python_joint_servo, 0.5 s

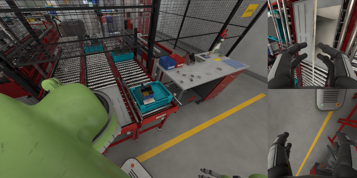R joints 19 -33 54 97 107 163 -2, 354 -291 199, 0 0 -100, 0 100 0, 126, tips 18 -74 147, 18 74 147, -18 74 147, -18 -74 147. L joints 95 27 39 38 138 160 0, 147 696 265, 44 -21 -87, -79 37 -49, 29, tips 18 22 146, 18 -22 146, -18 -22 147, -18 22 146. Torso joints 838. Base. Head 43 46. Camera 89 58 887, 51 47 -72, 68 -73 0
right.servo_j([0.334, -0.570, 0.939, 1.686, 1.864, 2.843, -0.041])
right.gripper.move(0.126)
right.move_thumb(0.018, -0.074, 0.147)
right.move_index(0.018, 0.074, 0.147)
right.move_middle(-0.018, 0.074, 0.147)
right.move_ring(-0.018, -0.074, 0.147)
left.servo_j([1.651, 0.479, 0.689, 0.659, 2.411, 2.791, 0.005])
left.gripper.move(0.029)
left.move_thumb(0.018, 0.022, 0.146)
left.move_index(0.018, -0.022, 0.146)
left.move_middle(-0.018, -0.022, 0.147)
left.move_ring(-0.018, 0.022, 0.146)
torso.move(0.838)
base.move(0.000, 0.000, 0.000)
head.move(0.750, 0.799)

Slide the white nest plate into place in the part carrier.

right.servo_j([0.333, -0.571, 0.940, 1.686, 1.863, 2.844, -0.041])
left.servo_j([1.432, 0.089, 1.053, 0.802, 2.246, 2.880, -0.045])
left.gripper.move(0.059)
left.move_thumb(0.018, 0.039, 0.147)
left.move_index(0.018, -0.037, 0.146)
left.move_middle(-0.018, -0.037, 0.147)
left.move_ring(-0.018, 0.038, 0.147)
